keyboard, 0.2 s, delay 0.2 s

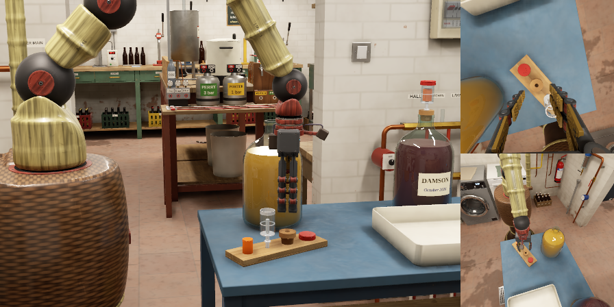R 136 401 1411, -1 100 0, -12 0 -99, 58. Camera 527, 0 20 98, 100 1 0

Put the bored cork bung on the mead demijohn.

> a1 f19 w1
